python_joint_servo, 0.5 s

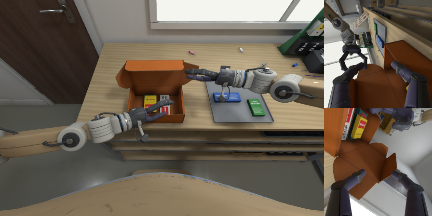R joints 68 49 -102 90 10 33 34, 464 -103 1019, 25 96 -13, -51 24 82, 61, tips 0 -37 146, 0 40 146. L joints 38 38 -86 114 9 -15 33, 360 -17 945, 46 -85 -25, 1 29 -96, 64, tips 0 41 146, 0 -40 147. Torso joints 546. Base. Head 0 58. Camera 85 0 1400, 52 0 -85, 0 -100 0
right.servo_j([1.195, 0.850, -1.782, 1.566, 0.183, 0.571, 0.592])
right.gripper.move(0.061)
right.move_thumb(0.000, -0.037, 0.146)
right.move_index(0.000, 0.040, 0.146)
left.servo_j([0.659, 0.657, -1.509, 1.981, 0.161, -0.261, 0.584])
left.gripper.move(0.064)
left.move_thumb(0.000, 0.041, 0.146)
left.move_index(0.000, -0.040, 0.147)
torso.move(0.546)
base.move(0.000, 0.000, 0.000)
head.move(0.001, 1.019)

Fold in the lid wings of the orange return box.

right.servo_j([1.305, 0.723, -1.797, 1.094, -0.077, 1.004, 1.001])
right.gripper.move(0.066)
right.move_thumb(0.000, -0.041, 0.146)
right.move_index(0.000, 0.041, 0.146)
left.servo_j([0.651, 0.655, -1.513, 1.961, 0.163, -0.247, 0.581])
left.gripper.move(0.087)
left.move_thumb(0.000, 0.063, 0.144)
left.move_index(0.000, -0.041, 0.147)
